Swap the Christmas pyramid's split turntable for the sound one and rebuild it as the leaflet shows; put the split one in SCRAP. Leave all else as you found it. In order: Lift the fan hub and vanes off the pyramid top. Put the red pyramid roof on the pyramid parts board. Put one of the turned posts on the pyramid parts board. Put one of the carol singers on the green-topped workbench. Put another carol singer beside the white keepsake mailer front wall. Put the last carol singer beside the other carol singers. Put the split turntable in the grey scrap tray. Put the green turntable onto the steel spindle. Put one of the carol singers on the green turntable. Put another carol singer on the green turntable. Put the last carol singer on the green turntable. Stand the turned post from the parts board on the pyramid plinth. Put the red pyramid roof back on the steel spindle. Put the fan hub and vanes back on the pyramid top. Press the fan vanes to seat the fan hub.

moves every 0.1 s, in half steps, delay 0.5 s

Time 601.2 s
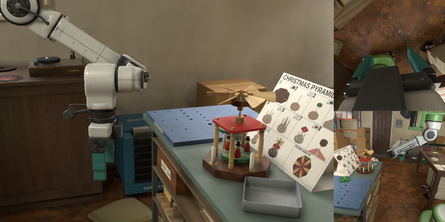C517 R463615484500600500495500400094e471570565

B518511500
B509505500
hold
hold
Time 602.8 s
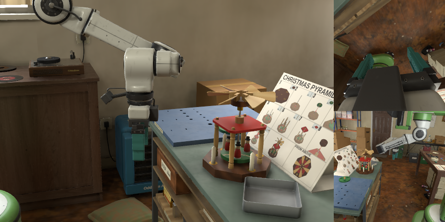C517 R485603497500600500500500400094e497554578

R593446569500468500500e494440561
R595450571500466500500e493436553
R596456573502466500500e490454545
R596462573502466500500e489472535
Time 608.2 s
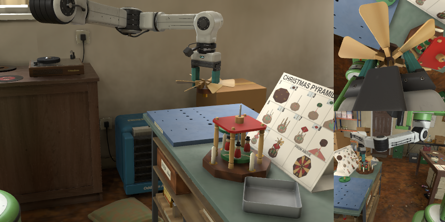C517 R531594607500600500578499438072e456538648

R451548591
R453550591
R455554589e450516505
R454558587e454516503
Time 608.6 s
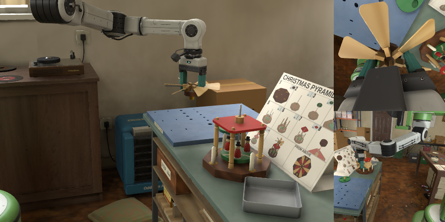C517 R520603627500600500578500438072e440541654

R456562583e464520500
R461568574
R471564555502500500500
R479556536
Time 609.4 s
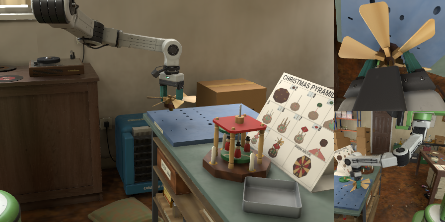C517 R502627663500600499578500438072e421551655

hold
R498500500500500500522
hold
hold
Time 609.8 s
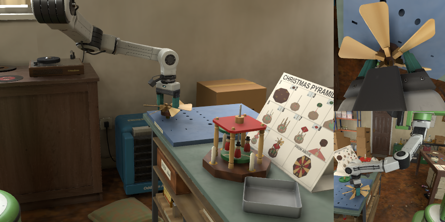C517 R500635667500600500578500438072e421554653

R500500500
hold
hold
R500490500
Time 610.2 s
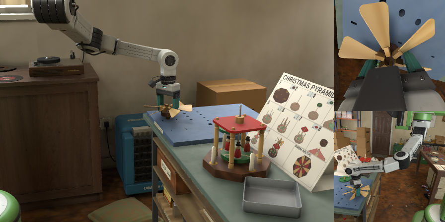C517 R500636667500600500578500438074e421555653

R500478500
R500462500
R500450500e495470513
R502438496e495462515
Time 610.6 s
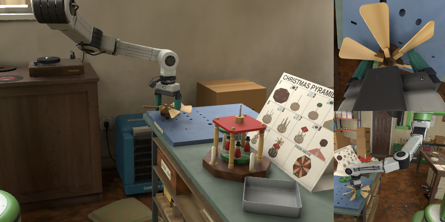C517 R500636667500600500578500438094e421555653

R503426490
R515418470500500500460
R529418443500502500460
R542424419500504502460e537464506
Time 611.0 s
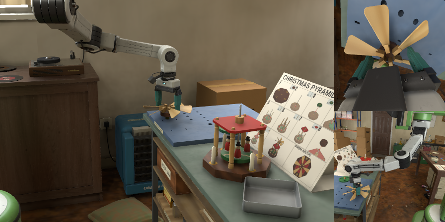C517 R500629667500600500578500438094e420551655

R547434409e550470501
R551444403498502500460e558476496
R552452398498504500461e563480492
R554456396500504500500e573482487
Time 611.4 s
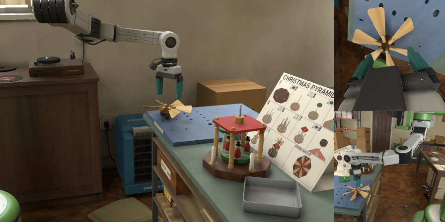C517 R503612661501600500578500437094e421543658

R554460394500504500500e578486480
R554464394e578486476
R556466394500504500500e583486470
R556470394500504500500e589488461
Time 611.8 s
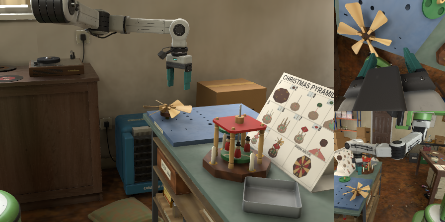C517 R513600640500600500576500436065e433537657

R556472392498504500500e588488455
R556476392498504500500e585488449
R556478392500504498500e585486443
R556482392500504498500
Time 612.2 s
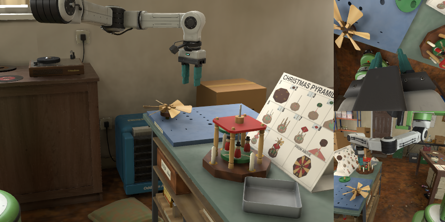C517 R525592618500600501575501434044e450534652

R555484390
R557490390500504500500
R557494390e574492414
R554504394500504498500e566494413
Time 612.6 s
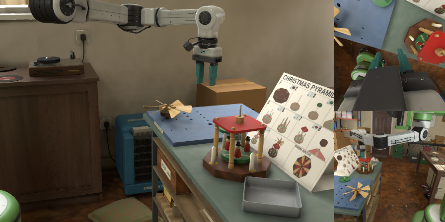C517 R537586595500600500573500432044e469531641

R550516401500504498500e556500414
R541534424e541510428
R524550455e522524454
R508554483e504528481
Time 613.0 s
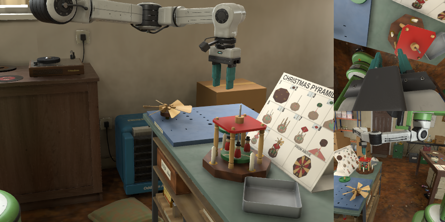C517 R549584572499600500571501430044e486530624

R502548496e499522494
R500532500e498516498
hold
R500502500
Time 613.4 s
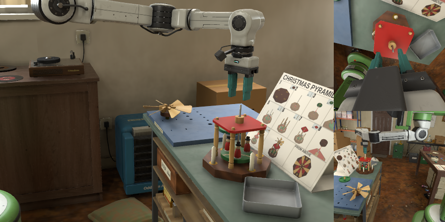C517 R557591555500600500570501429044e495532609

hold
hold
hold
hold
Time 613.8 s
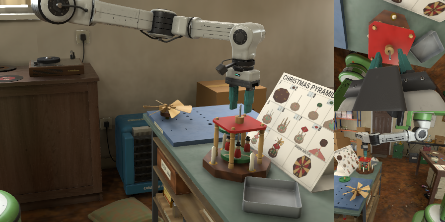C517 R557598555500600500570500429044e494535607

R500498502
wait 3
R498516498500502500500
R498534498
R498542498
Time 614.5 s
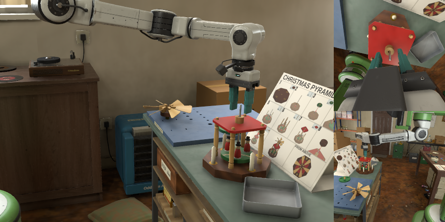C517 R558598555500600500570500429044e494535608

R498538500500500500475
R500524500
hold
hold
hold
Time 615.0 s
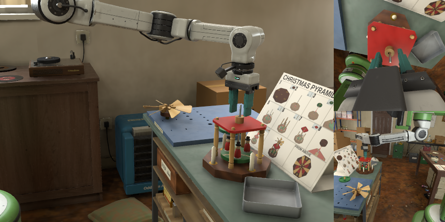C517 R557603555500600500569500428044e494539607

hold
R498496500
R498482500
R500464500500500500493
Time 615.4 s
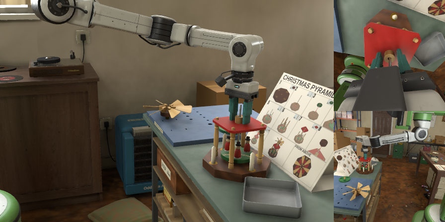C517 R557607555500600500569500428031e494540606

R500438500500500500504e505466508
R500416500e507450509
R500402502
R497406506
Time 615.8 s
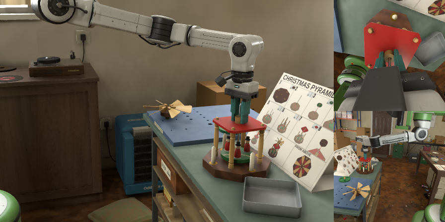C517 R557606555500600500569500428025e494540607

R487430527
R475460553500502500500
R464502580e457506571
R457536597500504502500e445520578
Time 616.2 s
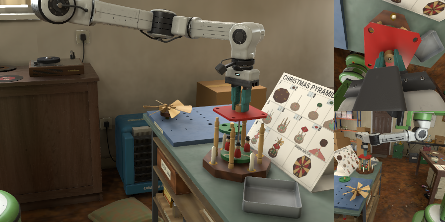C517 R557592555500600500569500428025e495531609

R456560601e437532577
R455572597e434540569
R457576593500502500500e434540561
R459580591500504500500
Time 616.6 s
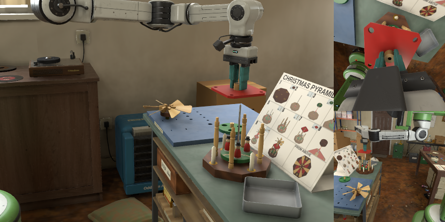C517 R554580563501600500569500427025e490528618

R461582588
R462586586500502500500
R462588584500502500500e441540530
R462590582e442536526
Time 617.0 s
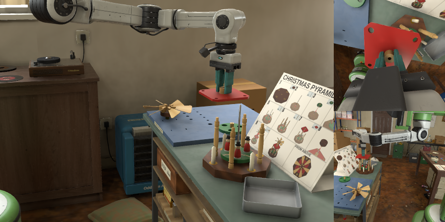C517 R544593583500600500567500426025e476535633

R464590580502502500500e447538517
R467590574500502500500e453542511
R474580561500502500500e464536504
R480566544e476532498
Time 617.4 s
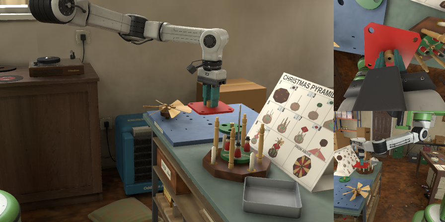C517 R536611602500600500566500425025e462545642

R486544525e488520497
R493528513
R498512504
hold
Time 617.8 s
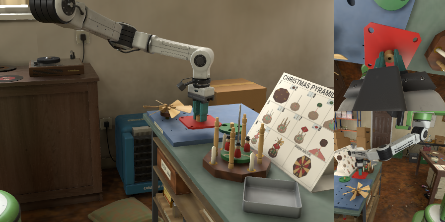C517 R529631618500600500565500424025e453553644

hold
hold
R500500500500500500519
hold
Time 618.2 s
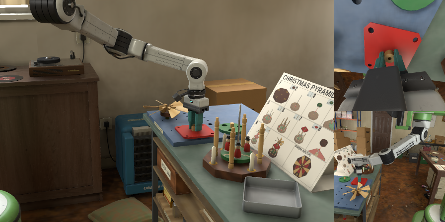C517 R527640623500600500564500424025e451557644

hold
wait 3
R500498500
R500484498
R501466494500502500500
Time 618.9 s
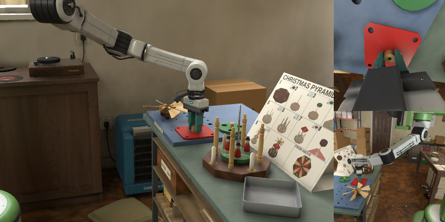C517 R527640623500600500564500424038e451557644

R504440480500504500500
R508420461500506500486e515460511
R514412438500510500500e528456503
R518418420500514500500e542460494
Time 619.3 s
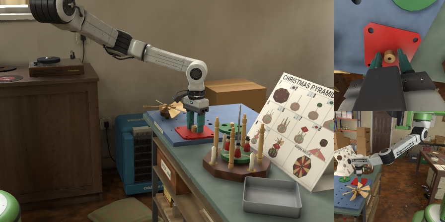C517 R527639623500600500564500423044e451556644

R521426405500516500500e553466483
R522432401500516500500e558472474
R524440397500516500500e563474466
R524448393500518500500e566476459
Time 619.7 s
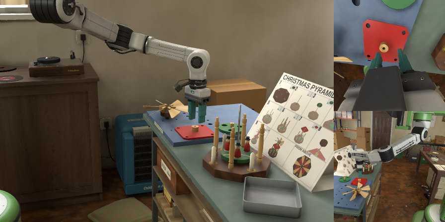C517 R529624616500600500561500421044e453549646

R523454391500518500500e568480451
R523460389498518500500e567482445
R524470395498516500500e563486442
R521480405500516500500e555492442
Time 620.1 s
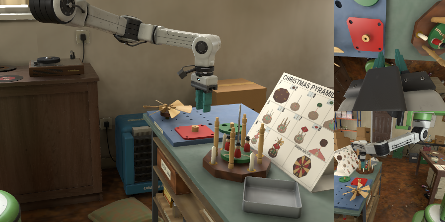C517 R533609595500600500551500414030e465542641

R513496432500512500500e540498454
R508508461500506500500
R505508485
hold
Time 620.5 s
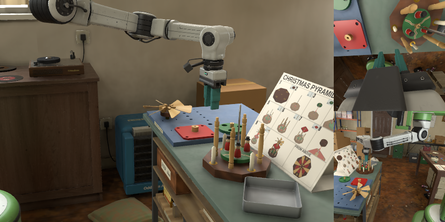C517 R538601572500600500539500408030e479538629

hold
hold
R500512500
R500526498
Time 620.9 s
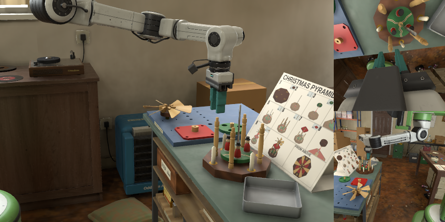C517 R540601562500600500534500406030e485538622

R500542498
R500550500
R498546500
R498532500500500500470
R500516500
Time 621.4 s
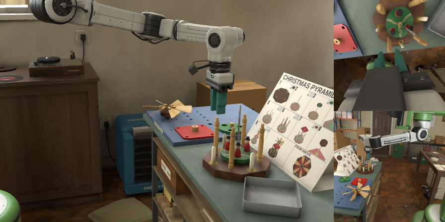C517 R541603562500600500534500406030e485540622

hold
hold
hold
hold
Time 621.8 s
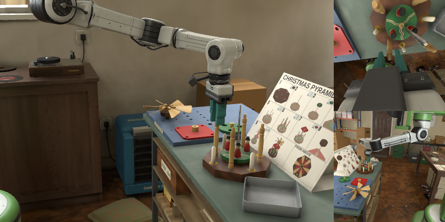C517 R540612562500600500534500406030e484545621

R500496500
R500484500e502486504
R498468502e503476508
R499442508
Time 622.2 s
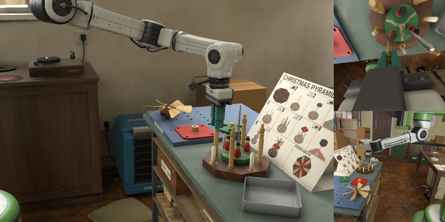C517 R541614562500600500534500406015e484546621

R500424518500496500500
R503426548500488500500
R502440582500478500500e467470550
R503460608498472500500e457472556
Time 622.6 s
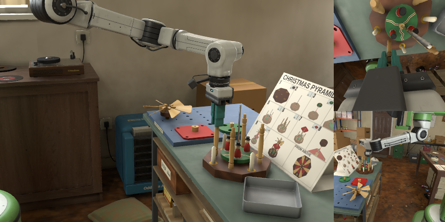C517 R540610562500600500534500406014e484543621

R502476618500470500500
R502490620500470500500
R502496620500470500500
R502504622500470500500e455500537
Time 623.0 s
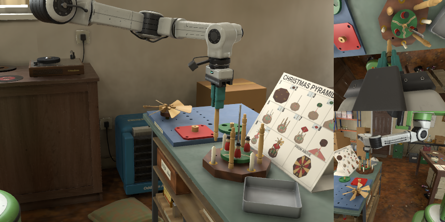C517 R541596572500600500542500409014e481536628

R502510622502470500500e463496530
R504512620502470500500e468500523
R504516620500470500500e472502519
R502520620500470500500e477506514
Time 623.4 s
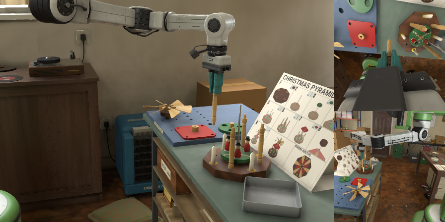C517 R541593597500600499561499421014e470534639

R502522620502470500500e483504510
R503526616502470500500e492508503
R503530616500470500500e500504498
R503536608500472498500
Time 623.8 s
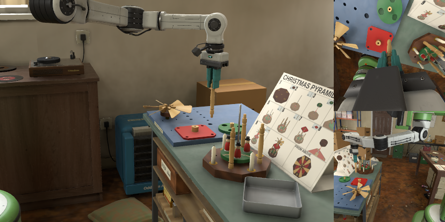C517 R542595623500600499577500436014e463534644

R503536594502476498500
R502534562502484500500
R501528532502492500500
R501518512
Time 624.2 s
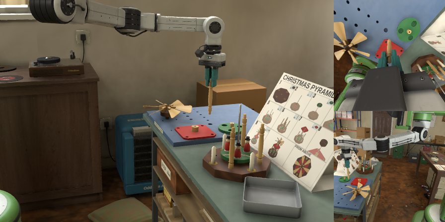C517 R543601648499600499589500455014e461536645

hold
hold
hold
R500506500
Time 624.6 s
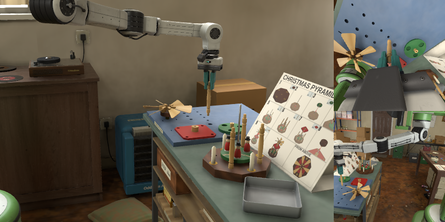C517 R543609663500600499594500467014e464538643

R498514500502500500500
R498522498
R500524498
R500524498
R500520500
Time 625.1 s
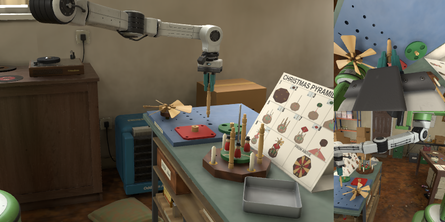C517 R543610663500600500594500467014e465539642

hold
R500502500
hold
hold
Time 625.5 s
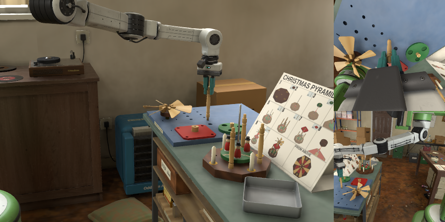C517 R543614663500600501594500467014e465541641

R500500500500500500516
hold
hold
hold
hold
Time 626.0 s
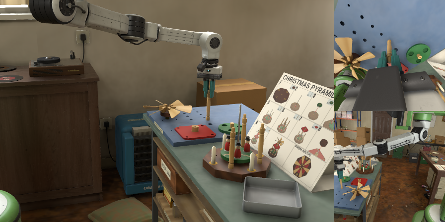C517 R543617663500600501594500467014e465542641

hold
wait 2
R498496500
R498484500
R500468498
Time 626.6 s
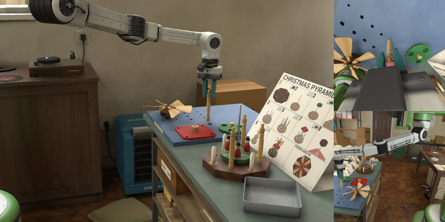C517 R543617663500600501594500467030e465542641

R503440486500496500500
R503418468500492500496e486460519
R504420437500484500500e486462518
R505436409498478500500e493474511
R507458391498474500500e502490502
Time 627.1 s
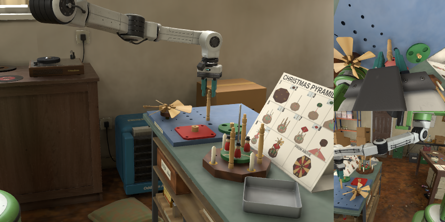C517 R543613663500600501594500467030e464541642

R506476383498472500500e512496495
R508490379498470500500
R508498377498470500500
R508506379498470500500
